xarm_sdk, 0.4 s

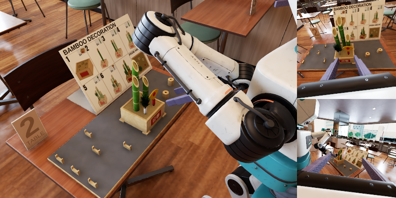R 326 -385 1084, 45 89 -7, 89 -45 -2, 128. L 396 115 871, 71 31 -63, 40 -91 0, 60. Base. Camera -74 598 1464, 58 -46 -67, -61 -79 0
right.set_servo_cartesian([326.2, -384.9, 1084.3, -164.0, -85.8, 47.3])
right.set_gripper_position(850)
left.set_servo_cartesian([395.9, 114.8, 870.6, -179.8, -51.0, 23.6])
left.set_gripper_position(400)
base.move(0.0, 0.0, 0.0)

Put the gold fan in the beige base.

finish()
